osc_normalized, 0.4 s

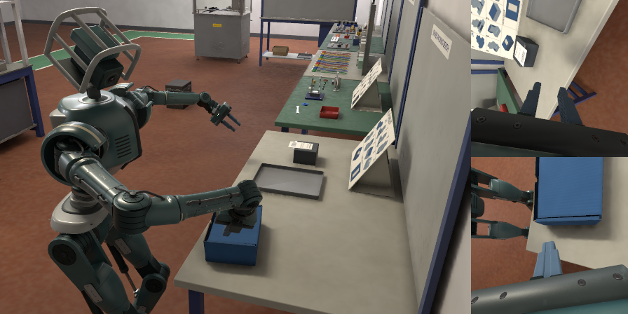R 475 -191 171, -32 39 -86, 94 22 -25, 0. L 403 715 162, 77 1 -63, -63 -1 -77, 31. Base. Camera 606 -1228 903, -9 90 -42, 99 11 1

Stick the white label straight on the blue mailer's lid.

[0.000, 0.000, 0.000, 0.000, 0.000, 0.000, 1.00, 0.000, 0.000, 0.000, 0.000, 0.000, 0.000, 0.44, 0.046, 0.070, -0.028]
